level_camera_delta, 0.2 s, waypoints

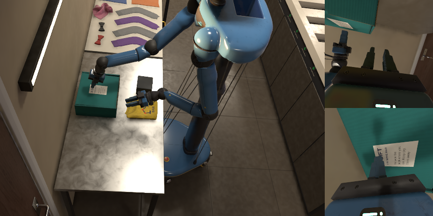R -257 1513 1316, -30 95 0, 95 30 1, 0. L -20 1463 1154, -93 34 -15, 16 0 -99, 26. Base. Camera 1653, 10 79 61, 99 -13 0

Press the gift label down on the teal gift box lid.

R505496504500500500540 L499500500500500500500 B500500500
